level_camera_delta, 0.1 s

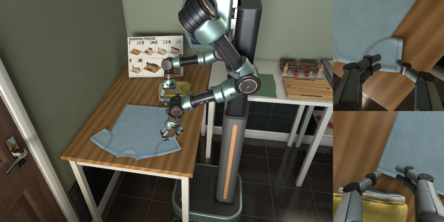R -27 889 1278, -2 97 -24, -97 -7 -21, 32, tips 0 -25 146, 12 24 147, -12 24 147. L -22 889 965, -15 97 21, 93 6 36, 31, tips 0 25 145, 12 -24 146, -12 -24 146. Base. Camera 1740, -3 60 80, 100 5 0

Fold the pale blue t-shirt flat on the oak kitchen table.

R504505496499504500501t500499500i500500500m500500500 L507504506501503501501t500500500i500500500m500500500 B500500500
